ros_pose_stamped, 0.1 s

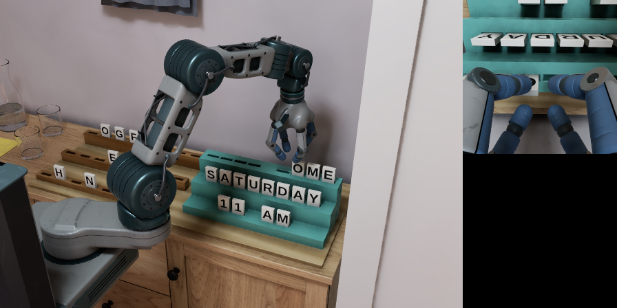R 520 -351 198, 8 -1 -100, 69 72 5, 33, tips 0 -26 158, 26 0 157, 0 26 157, -26 0 158. Base. Camera -654 -722 917, 78 36 -51, 42 -91 -1
pose: {position: {x: 0.5199, y: -0.3507, z: 0.1980}, orientation: {x: 0.374, y: 0.927, z: 0.010, w: 0.037}}
gripper: {position: 0.0333}
thumb: {thumb_x: 0.0000, thumb_y: -0.0259, thumb_z: 0.1579}
index: {index_x: 0.0261, index_y: 0.0000, index_z: 0.1574}
middle: {middle_x: 0.0000, middle_y: 0.0263, middle_z: 0.1573}
ring: {ring_x: -0.0261, ring_y: 0.0000, ring_z: 0.1576}
base: {forward: 0.0000, left: 0.0000, turn_left: 0.000}

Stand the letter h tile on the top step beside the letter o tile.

pose: {position: {x: 0.5086, y: -0.3032, z: 0.1969}, orientation: {x: 0.374, y: 0.927, z: 0.006, w: 0.032}}
gripper: {position: 0.0332}
thumb: {thumb_x: 0.0000, thumb_y: -0.0264, thumb_z: 0.1579}
index: {index_x: 0.0265, index_y: 0.0000, index_z: 0.1574}
middle: {middle_x: 0.0000, middle_y: 0.0262, middle_z: 0.1573}
ring: {ring_x: -0.0267, ring_y: 0.0000, ring_z: 0.1573}
